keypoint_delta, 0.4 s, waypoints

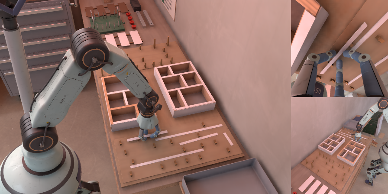R 6 1043 763, 1 100 -4, 38 -4 -92, 22, tips 0 -19 147, 16 10 146, -17 10 146. Base. Camera 1079, 0 72 70, 100 0 0

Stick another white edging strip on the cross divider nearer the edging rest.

R500483499504499496497501509t500502500i499499500m501499500 B500500500
